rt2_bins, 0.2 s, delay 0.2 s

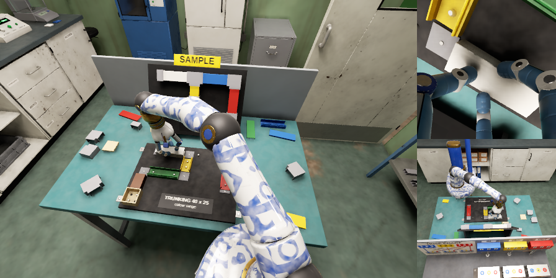R 497 383 908, 1 -20 -98, 2 98 -20, 31, tips 0 -21 145, 23 9 146, -24 9 146. Base. Camera 17 161 1553, 65 8 -76, 12 -99 0

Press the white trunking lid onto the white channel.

0 128 128 127 128 128 128 230 128 128 128 129 128 128 128 127 128 128 128 128
